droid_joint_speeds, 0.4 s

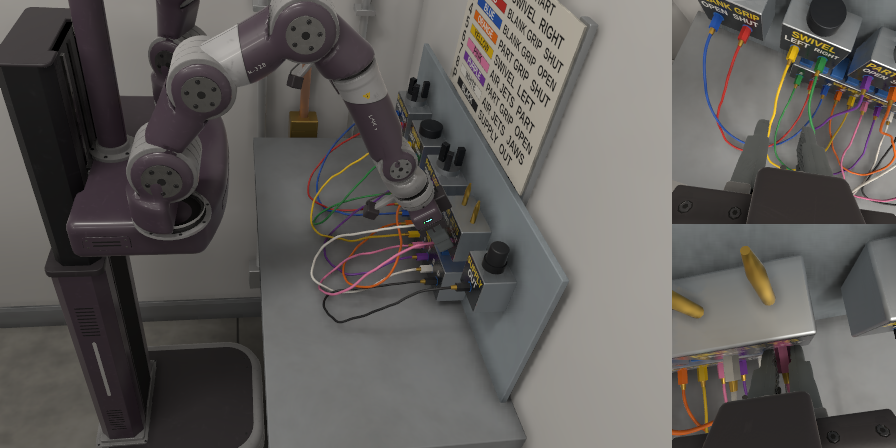R joints 2 25 20 106 -8 -5 6, 548 -200 178, 56 0 -83, 0 -100 1, 14. L joints -23 4 2 132 -48 23 76, 415 106 291, 49 10 -86, 20 -98 0, 30. Torso joints 788. Base. Camera 174 -955 888, 16 74 -65, 99 -13 9

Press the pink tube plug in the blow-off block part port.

[0.01, -0.07, 0.00, 0.08, -0.02, 0.00, 0.02, 0.69, 0.00, -0.01, 0.00, 0.01, -0.01, 0.00, 0.01, 0.68, 0.000, 0.000, 0.000, 0.000]
